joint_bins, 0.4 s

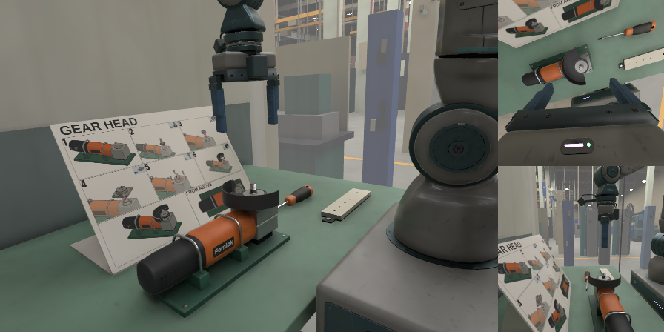R joints -12 -5 5 123 1 63 29, 374 96 249, -1 0 -100, -21 -98 0, 110. Torso joints 519. Base. Camera -1 526 313, 64 -72 -25, -76 -65 -6

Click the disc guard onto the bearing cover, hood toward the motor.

done
